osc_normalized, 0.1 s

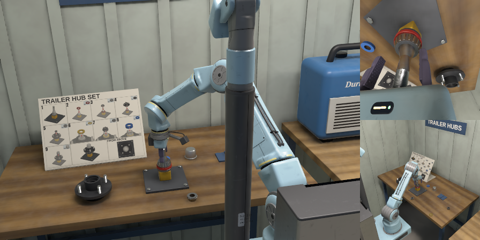R 561 277 109, 0 -1 -100, -96 26 0, 72. Base. Camera -688 385 791, 91 -13 -39, -16 -99 -4

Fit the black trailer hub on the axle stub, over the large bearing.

[-0.006, 0.000, 0.028, 0.000, 0.000, 0.000, -1.00, 0.000, 0.000, 0.000]
